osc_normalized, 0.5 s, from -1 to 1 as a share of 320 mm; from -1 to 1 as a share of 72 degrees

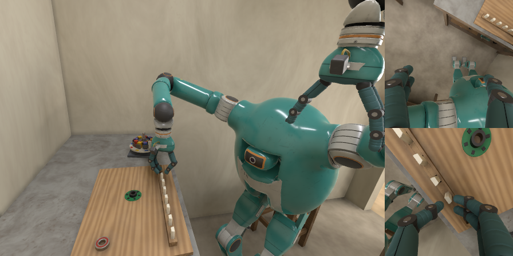R 414 -236 867, -1 1 -100, 60 -80 -1, 17, tips 0 -18 145, 12 16 147, -12 16 146. L 301 219 1180, 0 0 -100, 0 -100 0, 126, tips 0 75 145, 12 -74 147, -12 -74 147. Base. Camera 736 333 1286, -59 -73 -34, -80 60 8

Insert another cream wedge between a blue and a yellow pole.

[0.000, -0.001, -0.024, 0.000, 0.000, 0.000, 0.82, 0.000, 0.013, 0.003, 0.000, -0.012, 0.003, 0.000, 0.006, 0.003, 0.000, 0.000, 0.000, 0.000, 0.000, 0.000, -1.00, 0.000, 0.000, 0.000, 0.000, 0.000, 0.000, 0.000, 0.000, 0.000, 0.000, 0.000, 0.000]
